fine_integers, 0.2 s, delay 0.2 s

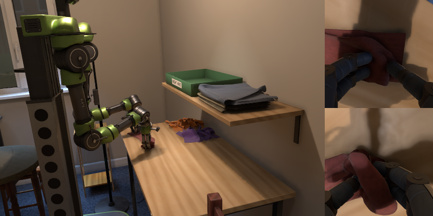R 385 77 20, 0 0 -100, -34 -94 0, 3, tips 0 -20 144, 12 -1 146, -12 0 145. L 315 368 21, 7 1 -100, -50 87 -2, 21, tips 0 19 146, 12 -18 147, -12 -19 147. Base. Camera 322 -1433 670, 11 96 -27, 99 -13 -6
38538,7724,2008,-30921,5365,13,252,0,-1979,14414,1152,-52,14552,-1151,18,14530,31477,36830,2058,-7955,29674,-53,2074,0,1944,14566,1152,-1758,14679,-1152,-1922,14682,0,0,0

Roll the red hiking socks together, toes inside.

40323,3424,1962,-30959,5392,-4,0,0,-964,14093,1152,-747,14196,-1151,-609,14207,33317,32542,1793,-7418,29507,-69,2285,0,1941,14574,1151,-2129,14768,-1152,-2022,14782,0,18,1
